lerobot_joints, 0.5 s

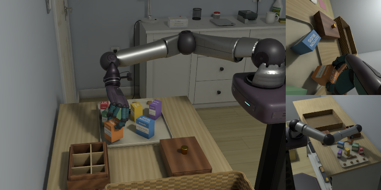R joints 51 95 87 68 -50 77 -119, 617 -31 88, 35 22 -91, -53 85 0, 41, tips 15 18 124, 24 74 125, 6 74 125, -10 42 56, -22 41 51. Torso joints 724. Base. Camera 681 1018 725, -15 -88 -45, -99 16 0
{"j1.pos": 50.6, "j2.pos": 94.6, "j3.pos": 87.0, "j4.pos": 68.0, "j5.pos": -50.2, "j6.pos": 76.8, "j7.pos": -119.2, "grip.pos": 43, "thumb_x.pos": 15.1, "thumb_y.pos": 17.9, "thumb_z.pos": 124.1, "index_x.pos": 23.6, "index_y.pos": 73.7, "index_z.pos": 125.4, "middle_x.pos": 5.9, "middle_y.pos": 73.9, "middle_z.pos": 125.1, "ring_x.pos": -9.6, "ring_y.pos": 41.9, "ring_z.pos": 56.0, "little_x.pos": -21.8, "little_y.pos": 41.4, "little_z.pos": 50.8, "t1.pos": 724.0, "forward.pos": 0.0, "left.pos": 0.0, "turn_left.pos": 0.0}

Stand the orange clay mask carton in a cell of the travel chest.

{"j1.pos": 42.5, "j2.pos": 88.4, "j3.pos": 87.5, "j4.pos": 65.4, "j5.pos": -50.1, "j6.pos": 64.6, "j7.pos": -98.8, "grip.pos": 27, "thumb_x.pos": 15.8, "thumb_y.pos": 28.7, "thumb_z.pos": 122.5, "index_x.pos": 22.6, "index_y.pos": 68.4, "index_z.pos": 124.9, "middle_x.pos": 5.8, "middle_y.pos": 68.5, "middle_z.pos": 123.8, "ring_x.pos": -10.6, "ring_y.pos": 43.7, "ring_z.pos": 55.3, "little_x.pos": -21.4, "little_y.pos": 41.4, "little_z.pos": 50.7, "t1.pos": 725.6, "forward.pos": 0.0, "left.pos": 0.0, "turn_left.pos": 0.0}
